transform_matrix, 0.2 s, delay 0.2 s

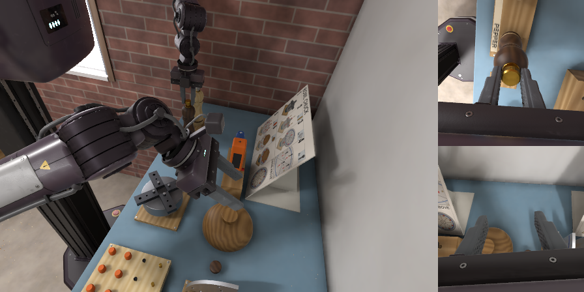R 523 -240 318, 74 0 -67, 0 -100 0, 60. L 354 234 208, 0 1 -100, 100 -9 0, 24. Base. Camera 481 -518 680, 1 74 -67, 100 6 8
right matrix: 0.669 0.002 0.744 0.523 -0.001 -1.000 0.003 -0.240 0.744 -0.003 -0.669 0.318; gripper: 0.060
left matrix: 0.092 0.996 0.001 0.354 0.996 -0.092 0.007 0.234 0.008 0.001 -1.000 0.208; gripper: 0.024
base: 0.000 0.000 0.000

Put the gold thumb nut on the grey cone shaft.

right matrix: 0.669 0.002 0.743 0.524 -0.001 -1.000 0.003 -0.240 0.743 -0.003 -0.669 0.318
left matrix: 0.766 0.643 0.002 0.354 0.643 -0.766 0.011 0.234 0.009 -0.007 -1.000 0.206; gripper: 0.039
base: 0.000 0.000 -0.001
